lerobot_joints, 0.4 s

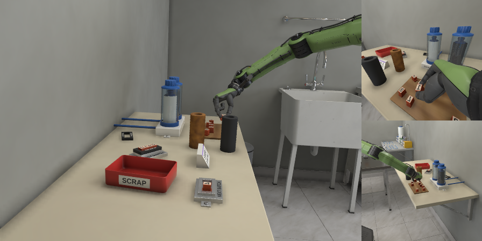R joints -38 78 54 40 122, 359 -638 78, 35 47 -81, 86 -50 8, 7, tips 15 30 124, 16 60 125, 7 45 63, -10 43 56. Torso joints 760. Base. Camera 1311 275 376, -60 -76 -24, -79 61 4
{"j1.pos": -37.7, "j2.pos": 78.2, "j3.pos": 54.2, "j4.pos": 40.1, "j5.pos": 121.7, "grip.pos": 7, "thumb_x.pos": 15.1, "thumb_y.pos": 30.4, "thumb_z.pos": 124.1, "index_x.pos": 15.6, "index_y.pos": 60.0, "index_z.pos": 125.1, "middle_x.pos": 6.9, "middle_y.pos": 45.0, "middle_z.pos": 62.6, "ring_x.pos": -10.3, "ring_y.pos": 43.1, "ring_z.pos": 55.8, "t1.pos": 759.9, "forward.pos": 0.0, "left.pos": 0.0, "turn_left.pos": 0.0}

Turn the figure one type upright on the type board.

{"j1.pos": -32.9, "j2.pos": 70.4, "j3.pos": 47.8, "j4.pos": 46.3, "j5.pos": 130.9, "grip.pos": 0, "thumb_x.pos": 16.0, "thumb_y.pos": 45.8, "thumb_z.pos": 119.2, "index_x.pos": 17.6, "index_y.pos": 45.7, "index_z.pos": 120.1, "middle_x.pos": 6.8, "middle_y.pos": 44.4, "middle_z.pos": 63.3, "ring_x.pos": -10.2, "ring_y.pos": 42.3, "ring_z.pos": 56.5, "t1.pos": 759.1, "forward.pos": 0.1, "left.pos": 0.0, "turn_left.pos": 0.0}
